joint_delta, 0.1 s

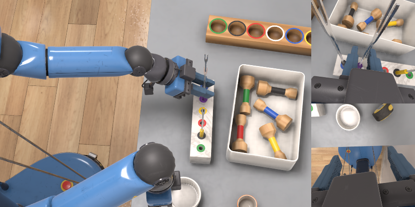R joints -17 7 108 0 -115 17, 449 -105 250, 0 0 -100, 0 -100 0, 94. L joints 1 0 79 17 -28 -22, 594 195 129, 78 -12 -62, -16 -99 0, 22. Torso joints 845. Camera 478 -384 1376, -2 40 -91, 100 -8 -5

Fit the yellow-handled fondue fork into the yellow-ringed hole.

L500500500500499500500
